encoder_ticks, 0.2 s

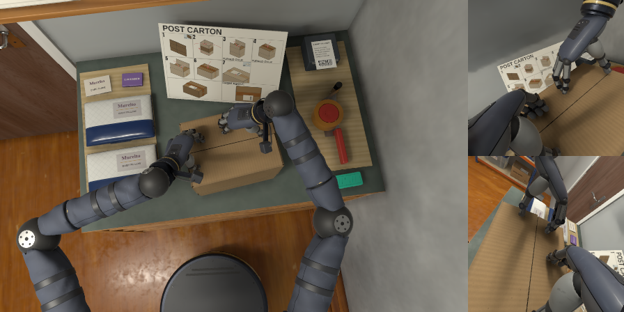R joints 94 26 -77 53 107 -85 -49, 650 -148 1064, -3 -12 -99, 19 97 -13, 96, tips 18 -15 122, 21 104 125, 5 105 126, -13 106 121, -28 103 103. L joints 93 28 -84 100 60 -64 78, 593 -17 1062, 5 -36 -93, -99 11 -9, 64, tips 13 -5 124, 21 -85 126, 4 -84 125, -13 -85 121, -28 -88 109. Torso joints 672. Base. Camera 352 -105 2034, 23 -1 -97, -4 -100 0
3115,2339,1175,2656,3262,1081,1485,96,18,-15,122,21,104,125,5,105,126,-13,106,121,-28,103,103,3101,2369,1098,3182,2735,1320,2932,64,13,-5,124,21,-85,126,4,-84,125,-13,-85,121,-28,-88,109,672,0,0,2048

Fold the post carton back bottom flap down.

3115,2333,1169,2647,3255,1081,1486,96,16,-12,123,21,105,124,2,104,126,-13,106,121,-28,104,102,3090,2361,1092,3160,2738,1331,2914,81,7,6,123,21,-92,126,4,-92,125,-13,-92,121,-27,-93,108,672,0,0,2048
